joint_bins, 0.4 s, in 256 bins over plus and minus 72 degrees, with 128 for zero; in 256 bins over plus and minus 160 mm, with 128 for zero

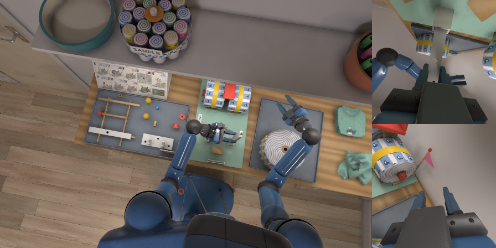R joints 22 18 109 45 -78 -91, 649 -282 230, 80 42 -43, 59 -39 70, 46. L joints -13 5 112 63 -89 120, 439 -73 165, 1 -92 -39, 100 1 -1, 29. Torso joints 719. Base. Camera 209 128 1312, 22 4 -98, 18 -98 0

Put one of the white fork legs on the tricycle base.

128 128 128 128 128 128 126 128 127 125 128 130 125 124 128 128 128 128
